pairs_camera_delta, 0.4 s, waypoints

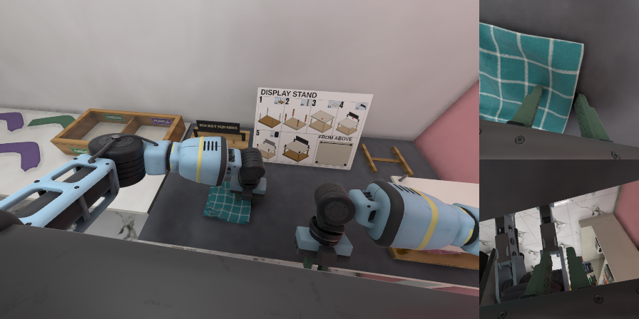R 185 290 432, -7 95 31, 99 11 -9, 22. L 24 147 629, -4 64 76, 99 13 -6, 48. Base. Head 8 50. Camera 1389, 0 -64 -76

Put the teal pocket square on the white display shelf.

R: position x=+0 y=-1 z=+0 | L: position x=-5 y=+1 z=+3 rotation rx=-0.2 ry=-0.3 rz=+0.2 grip=-13 | base forward=+0 left=+0 turn_left=+0.0 | head pan=-0.5 tilt=-1.0
